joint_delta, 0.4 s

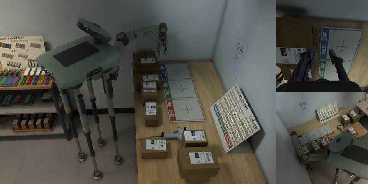R joints -39 104 77 81 77 103 82, 790 -32 202, 1 -2 -100, 81 -59 2, 45. Torso joints 584. Base. Camera -596 -1236 1438, 49 54 -69, 74 -67 -1

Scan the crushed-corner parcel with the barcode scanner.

R588524591379475561541500 B500500500
